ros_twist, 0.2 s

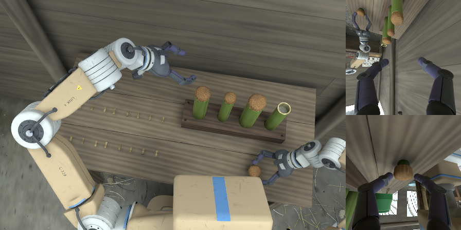R 310 -171 805, -17 59 -79, -96 -26 1, 48, tips 0 -32 146, 0 32 146. L 479 129 1197, 37 -64 -67, 87 50 0, 67, tips 0 42 146, 0 -41 146. Base. Camera -6 85 2091, 35 6 -94, 17 -99 0

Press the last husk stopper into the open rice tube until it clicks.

right_twist: {linear: {x: -0.005, y: 0.008, z: -0.022}, angular: {x: 0.00, y: 0.00, z: 0.00}}
right_gripper: {position: 0.039}
right_thumb: {thumb_x: 0.000, thumb_y: 0.016, thumb_z: 0.000}
right_index: {index_x: 0.000, index_y: -0.014, index_z: 0.000}
left_twist: {linear: {x: 0.000, y: 0.000, z: 0.000}, angular: {x: 0.00, y: 0.00, z: 0.00}}
left_gripper: {position: 0.067}
left_thumb: {thumb_x: 0.000, thumb_y: 0.000, thumb_z: 0.000}
left_index: {index_x: 0.000, index_y: 0.000, index_z: 0.000}
cmd_vel: {linear: {x: 0.000, y: 0.000}, angular: {z: 0.00}}
